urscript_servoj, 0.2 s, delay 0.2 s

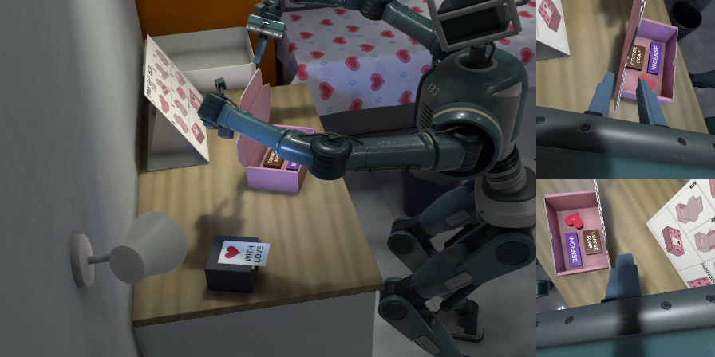R joints 110 27 -99 51 -49 77 -71, 633 -137 285, 18 56 -81, 97 1 23, 0. L joints 98 31 -90 50 -44 82 -70, 610 142 227, 0 -72 -70, -100 -1 1, 30. Torso joints 275. Base. Camera 116 1440 1102, 25 -76 -60, -96 -26 -7
servoj([1.9284, 0.4734, -1.7292, 0.8842, -0.8578, 1.3487, -1.2448]) # right
rq_move(255) # right
servoj([1.7131, 0.5409, -1.5629, 0.8746, -0.7743, 1.4343, -1.2228]) # left
rq_move(185) # left
set_torso([0.275])
set_base([0.000, 0.000, 0.0000])

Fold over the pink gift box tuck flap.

servoj([1.9268, 0.4335, -1.7264, 0.8981, -0.8666, 1.3191, -1.1996]) # right
servoj([1.6940, 0.5343, -1.5635, 0.8999, -0.7817, 1.3961, -1.2133]) # left
set_base([0.000, 0.000, 0.0002])
